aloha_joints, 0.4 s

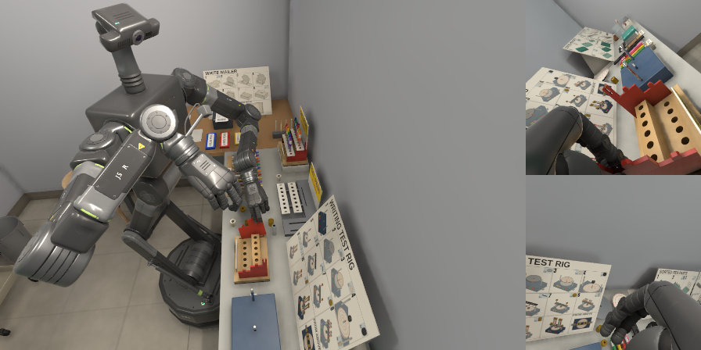R joints 91 68 -54 127 72 -104 72, 397 -303 466, 11 7 -99, 93 -35 7, 13, tips 15 33 124, 24 61 125, 7 61 125, -10 40 66, -21 39 60. L joints 46 29 -81 110 22 -40 26, 380 -69 114, 24 -21 -95, -41 86 -30, 1, tips 14 -37 125, 24 -51 126, 6 -54 125, -10 -43 56, -22 -41 51. Torso joints 385. Base. Camera 599 -689 928, -21 71 -67, 97 25 -4
[0.804, 0.504, -1.421, 1.922, 0.388, -0.700, 0.447, 0.01, 0.014, -0.037, 0.125, 0.024, -0.051, 0.126, 0.006, -0.054, 0.125, -0.010, -0.043, 0.056, -0.022, -0.041, 0.051, 1.583, 1.195, -0.938, 2.217, 1.262, -1.812, 1.248, 0.13, 0.015, 0.033, 0.124, 0.024, 0.061, 0.125, 0.007, 0.061, 0.125, -0.010, 0.040, 0.066, -0.021, 0.039, 0.060, 0.385, 0.000, 0.000, 0.000]

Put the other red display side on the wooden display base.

[0.830, 0.479, -1.436, 1.916, 0.419, -0.771, 0.444, 0.00, 0.018, -0.049, 0.121, 0.023, -0.050, 0.125, 0.006, -0.050, 0.123, -0.011, -0.043, 0.055, -0.021, -0.040, 0.052, 1.582, 1.197, -0.938, 2.216, 1.262, -1.810, 1.247, 0.13, 0.015, 0.033, 0.124, 0.024, 0.060, 0.125, 0.007, 0.061, 0.125, -0.010, 0.040, 0.066, -0.021, 0.039, 0.060, 0.385, 0.000, 0.000, 0.000]
